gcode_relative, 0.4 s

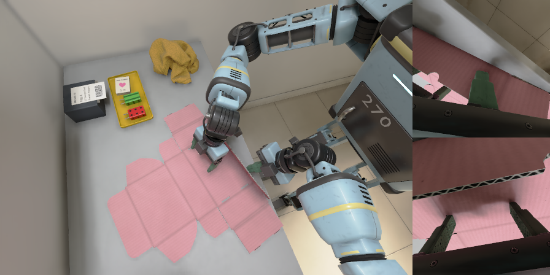R 539 -152 17, 27 7 -96, -26 97 0, 90. L 406 -55 49, 42 -25 -87, -22 90 -36, 0. Base. Camera 628 43 646, -18 -38 -91, -94 34 5

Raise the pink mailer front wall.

T1 G91 G1 X0.0 Y0.0 Z0.0 A0.0 B0.0 C0.0 S90.0
T2 G91 G1 X-35.8 Y57.5 Z-15.6 A8.5 B-3.7 C1.8 S0.0
